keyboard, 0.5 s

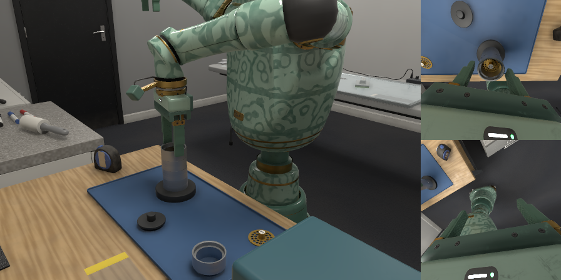R -186 10 1148, 1 100 0, -42 0 91, 110. L -85 298 724, 0 100 -1, -42 0 91, 69. Base. Camera 426, 0 37 93, 100 0 0

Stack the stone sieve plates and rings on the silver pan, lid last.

L> d58 r15 s55
